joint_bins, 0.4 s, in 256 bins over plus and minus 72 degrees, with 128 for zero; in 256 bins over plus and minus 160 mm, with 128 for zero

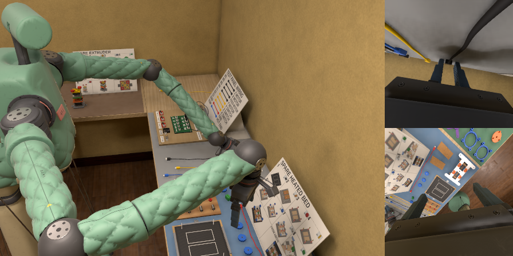R joints 98 75 -90 98 -87 97 -116, 728 -596 434, 0 0 -100, -65 -76 0, 110. L joints 75 28 -114 72 9 -33 -80, 1025 151 15, 81 -12 -57, 14 99 0, 25. Torso joints 817. Base. Camera 423 -1307 1246, 17 81 -56, 98 -19 2

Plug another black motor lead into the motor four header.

128 128 128 128 128 128 128 255 128 128 128 127 128 128 128 0 128 128 128 128
